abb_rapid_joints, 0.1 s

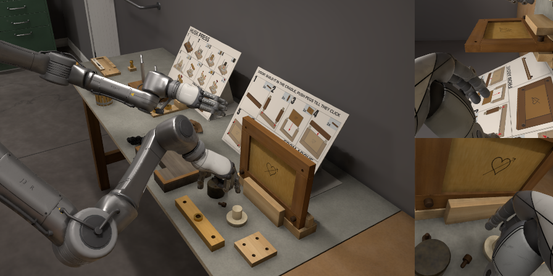R joints 28 34 -35 99 9 -87 87, 685 -290 80, 12 15 -98, 73 -68 -2, 62, tips 10 -3 134, 16 104 136, 7 47 80, -10 43 71. L joints 54 24 -64 64 11 7 -6, 831 -44 174, 83 -30 -46, 12 92 -37, 54, tips 13 -16 134, 25 -85 135, 6 -86 135, -11 -87 131. Torso joints 830. Base. Camera 212 -1024 791, 43 73 -53, 86 -51 0
T_ROB_R: MoveAbsJ [28.1,33.9,-34.6,98.9,9.0,-87.2,86.7], vmax, fine, tool0;
T_ROB_R: g_MoveTo 62.3;
T_ROB_R: Set_thumb [9.8,-2.7,134.1];
T_ROB_R: Set_index [16.2,104.3,136.2];
T_ROB_R: Set_middle [6.7,47.2,79.9];
T_ROB_R: Set_ring [-10.5,43.3,71.2];
T_ROB_L: MoveAbsJ [53.5,24.0,-64.3,64.1,10.6,7.3,-5.8], vmax, fine, tool0;
T_ROB_L: g_MoveTo 53.6;
T_ROB_L: Set_thumb [12.9,-16.0,133.9];
T_ROB_L: Set_index [25.0,-85.5,135.4];
T_ROB_L: Set_middle [6.1,-86.3,135.5];
T_ROB_L: Set_ring [-10.9,-86.8,131.4];
Set_torso [830.5];
Set_base [0.0,0.0,0.0];

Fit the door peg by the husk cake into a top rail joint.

T_ROB_R: MoveAbsJ [27.1,39.3,-35.2,100.3,17.2,-75.3,75.1], vmax, fine, tool0;
T_ROB_R: g_MoveTo 49.3;
T_ROB_R: Set_thumb [11.9,7.3,133.0];
T_ROB_R: Set_index [16.3,95.0,135.0];
T_ROB_R: Set_middle [6.9,46.6,79.2];
T_ROB_R: Set_ring [-10.5,43.3,70.6];
T_ROB_L: MoveAbsJ [53.5,24.0,-64.3,64.0,10.7,7.4,-5.8], vmax, fine, tool0;
T_ROB_L: g_MoveTo 53.7;
T_ROB_L: Set_thumb [13.2,-16.0,134.0];
T_ROB_L: Set_index [25.0,-85.2,135.4];
T_ROB_L: Set_middle [6.1,-86.1,135.5];
T_ROB_L: Set_ring [-10.9,-86.6,131.3];
